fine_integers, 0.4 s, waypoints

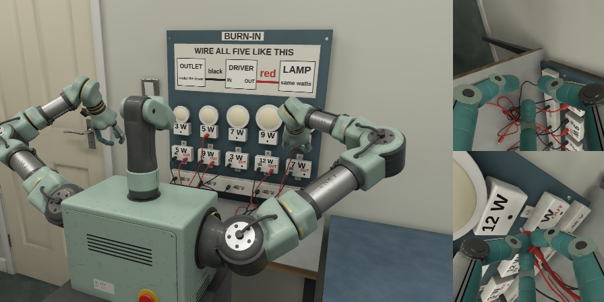R 607 -242 288, 78 0 -62, -62 0 -78, 4, tips 0 -6 143, 11 4 145, -12 4 144. L 470 422 275, 55 0 -84, 78 37 51, 24, tips 0 20 146, 17 -10 147, -17 -10 147. Base. Camera -504 -367 583, 91 32 -28, 34 -94 2
60737,-24175,28809,-16793,16876,-8142,404,0,-573,14263,1062,433,14460,-1205,446,14449,46956,42181,27458,14686,21736,4370,2407,0,2006,14644,1723,-998,14697,-1729,-1034,14686,0,0,0

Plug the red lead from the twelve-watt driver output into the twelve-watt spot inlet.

61795,-24186,28787,-16798,16800,-8164,372,0,211,13777,-1431,-282,12761,1287,-280,12848,46899,42192,27487,14680,21728,4368,2378,0,2008,14640,1712,-1000,14725,-1728,-1031,14708,4,0,0
